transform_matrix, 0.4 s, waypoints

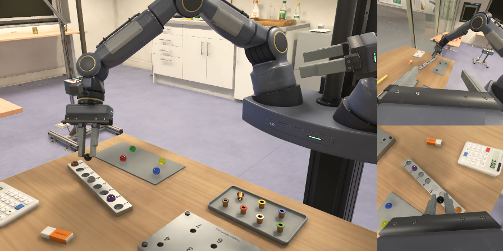R 672 -297 68, 37 37 -85, 70 -71 0, 18. L 396 124 318, 42 -87 -27, -89 -45 5, 110. Camera 997 433 447, -63 -68 -37, -73 68 0
right matrix: 0.607 0.703 0.370 0.672 0.601 -0.711 0.365 -0.297 0.520 0.001 -0.854 0.068; gripper: 0.018
left matrix: 0.162 -0.894 0.418 0.396 -0.226 -0.446 -0.866 0.124 0.960 0.046 -0.275 0.318; gripper: 0.110

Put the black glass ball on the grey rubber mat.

right matrix: 0.786 0.420 0.454 0.579 0.361 -0.908 0.215 -0.342 0.502 -0.005 -0.865 0.079; gripper: 0.000
left matrix: 0.161 -0.894 0.418 0.395 -0.226 -0.446 -0.866 0.124 0.961 0.045 -0.274 0.318
